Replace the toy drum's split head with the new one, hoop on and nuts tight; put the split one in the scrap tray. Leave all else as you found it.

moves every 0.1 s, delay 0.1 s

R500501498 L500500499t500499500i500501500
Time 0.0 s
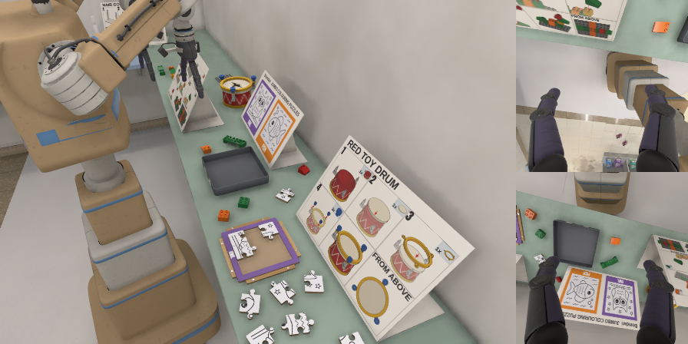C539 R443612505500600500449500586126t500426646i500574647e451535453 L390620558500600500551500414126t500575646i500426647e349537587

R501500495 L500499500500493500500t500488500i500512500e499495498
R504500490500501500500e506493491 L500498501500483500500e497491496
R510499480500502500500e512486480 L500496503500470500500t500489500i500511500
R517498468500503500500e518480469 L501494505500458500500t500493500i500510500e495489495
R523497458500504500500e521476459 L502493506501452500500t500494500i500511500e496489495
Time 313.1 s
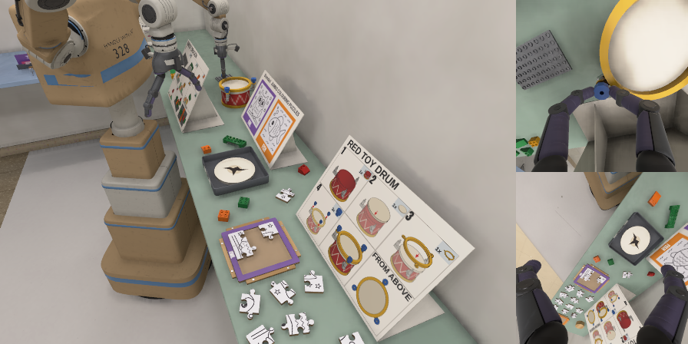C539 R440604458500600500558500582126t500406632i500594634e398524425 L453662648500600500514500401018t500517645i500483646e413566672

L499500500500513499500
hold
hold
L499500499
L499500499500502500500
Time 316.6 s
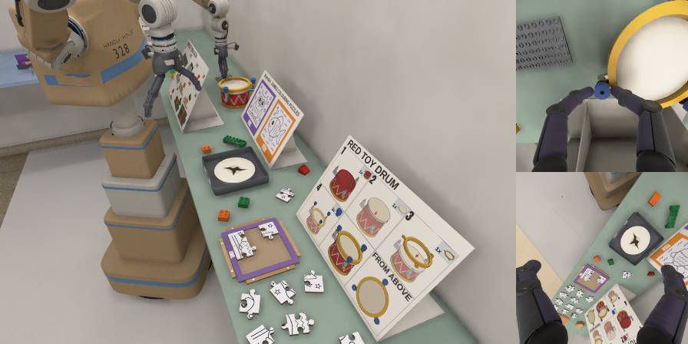C539 R440604458500600500558500582126t500406632i500594634e398524425 L453662648500600500537500407024t500521646i500480647e413567672

L499501500500501499500t500496499i500507498
L499500500500501499500t500488495i500521491
Lt500479490i500533483
L499501500500501500500t500476488i500535480
Lt500475488i500535480
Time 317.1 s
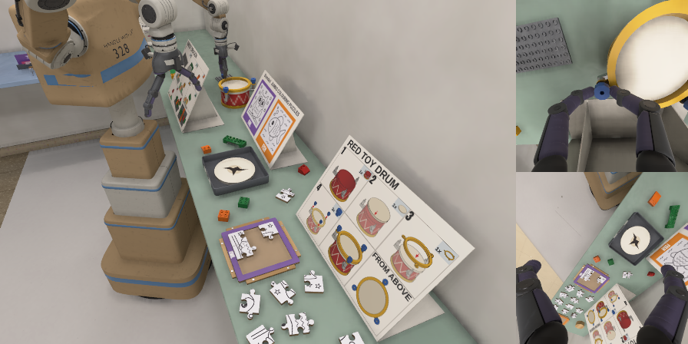C539 R440604458500600500558500582126t500406632i500594634e398524425 L453662648500600500535500406019t500518645i500483646e413567672

L499500499
L499500499500501500500i500535481
hold
L499500500500502500500
L499500500500510500500
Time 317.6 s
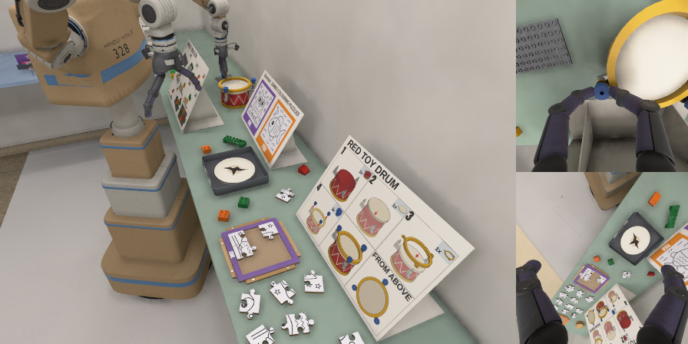C539 R440604458500600500558500582126t500406632i500594634e398524425 L453662648500600500534500406018t500518645i500483646e413567672

L499500500500517500500
L499500499500514500500
hold
hold
hold
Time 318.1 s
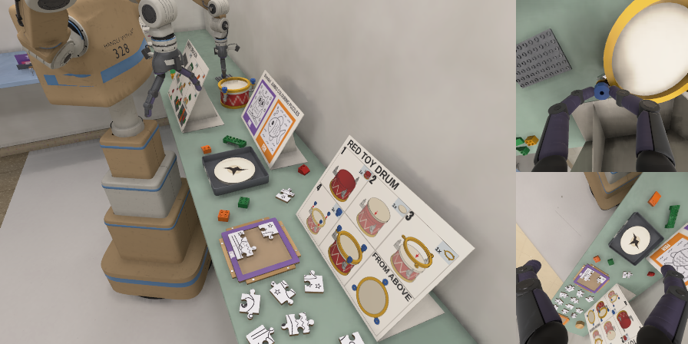C539 R440604458500600500558500582126t500406632i500594634e398524425 L453662648500600500517500402018t500518645i500483646e413567672

hold
Lt500483493i500526488
Lt500495498i500508497
Lt500501500i500499500
L499499500500499500500t500503500i500497500
L499494500t500505500i500495500
L499487499t500519500i500481500
L499480493t500531500i500471500
L500474485t500536500i500464500
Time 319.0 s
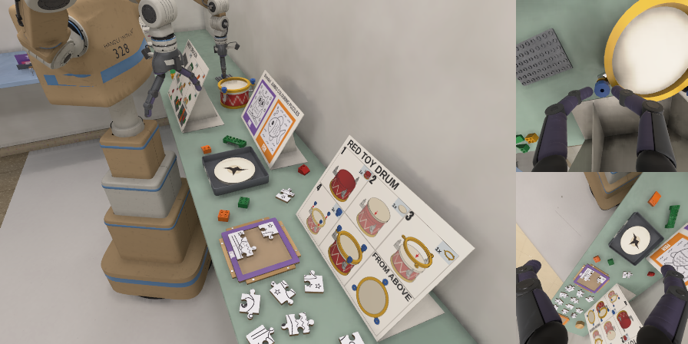C539 R440604458500600500558500582126t500406632i500594634e398524425 L453659648500600500518500402033t500526646i500476646e412566672

L502467473t500526500i500471500
L503460464t500515500e516475488
L502457460e519465482
L502455458500501500500t500502500e519457476
L502456457500501501500e517457473
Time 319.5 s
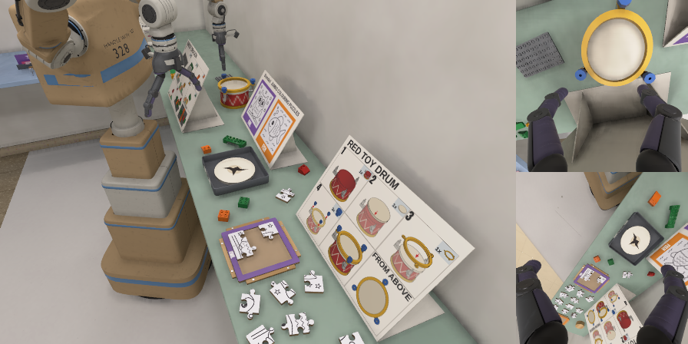C539 R440604458500600500558500582126t500406632i500594634e398524425 L454640634501600500518500402109t500564646i500438647e417556668

L502456458e514456469
L502455457e511458467
L502454457e506456465
L502459460e503463467
L502463465e502471470
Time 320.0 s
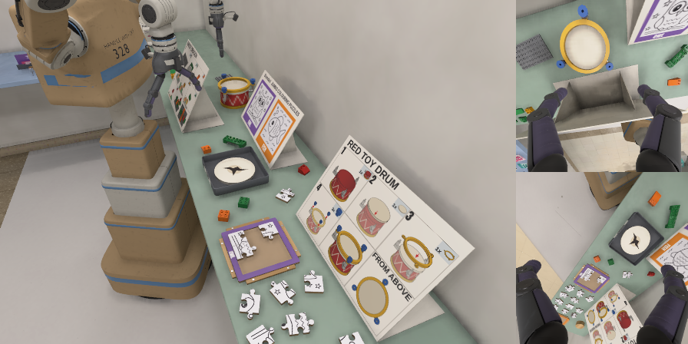C539 R440604458500600500558500582126t500406632i500594634e398524425 L456617612501600500517500402110t500564646i500437647e423533653

L501474475e500479477
L500484484e497482483
L499493492
hold
hold
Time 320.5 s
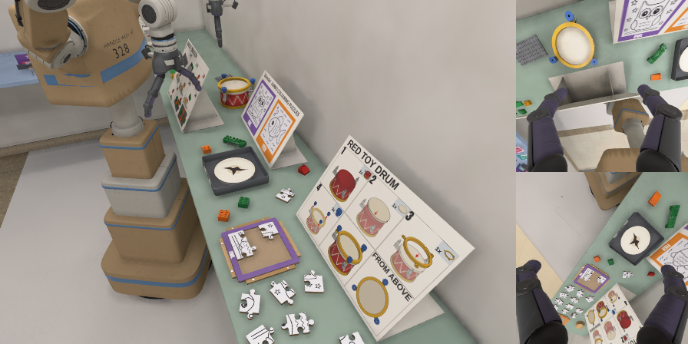C539 R440604458500600500558500582126t500406632i500594634e398524425 L456604600500600500517500402110t500564646i500437647e423522642

hold
hold
hold
L499502501
hold
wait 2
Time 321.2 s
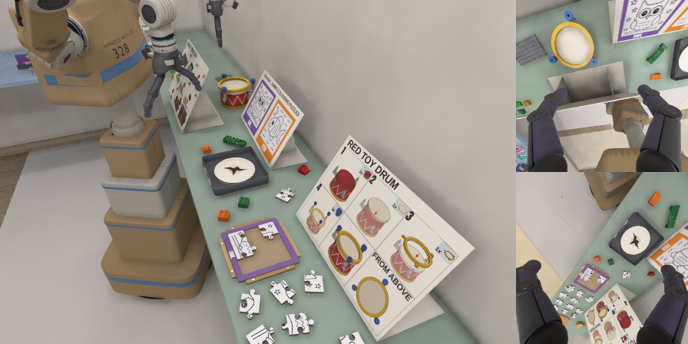C539 R440604458500600500558500582126t500406632i500594634e398524425 L457605600500600500517500402110t500564646i500437647e423523642

hold
hold
hold
hold
hold
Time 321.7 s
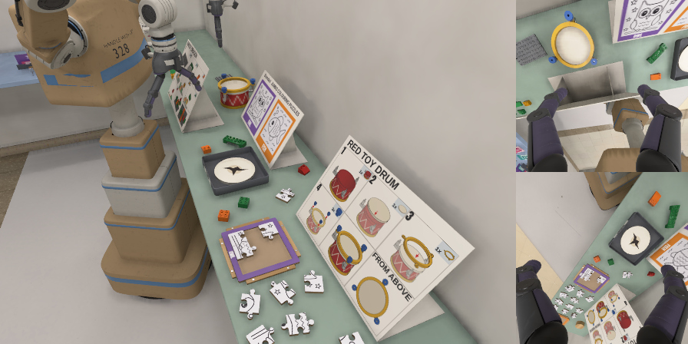C539 R440604458500600500558500582126t500406632i500594634e398524425 L457604600500600500517500402110t500564646i500437647e423523642

hold
hold
hold
hold
hold
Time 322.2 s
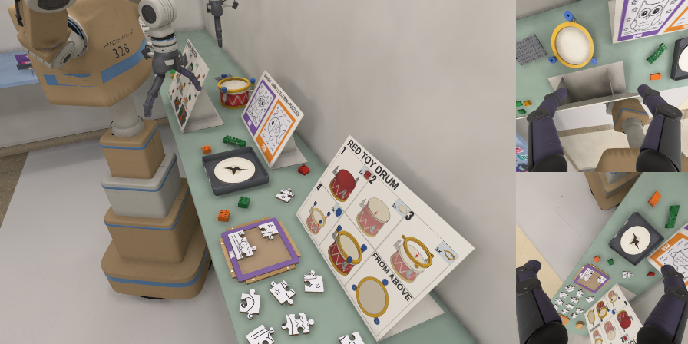C539 R440604458500600500558500582126t500406632i500594634e398524425 L457604600500600500517500402110t500564646i500437647e423523642

done
